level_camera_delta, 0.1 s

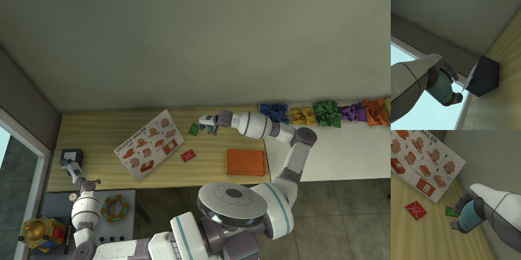R 45 1574 848, 0 100 -2, -78 1 62, 24, tips 22 36 153, 30 81 155, 6 80 155. L -837 1671 628, -77 58 27, 23 65 -73, 41, tips 21 -27 153, 30 -89 155, 6 -89 154. Base. Camera 2578, -1 88 47, 100 1 0

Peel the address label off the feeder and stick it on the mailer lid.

R500500500500500500499t500500500i500500500m500500500 L501515506499500501500t500500500i500500500m500500500 B500500500
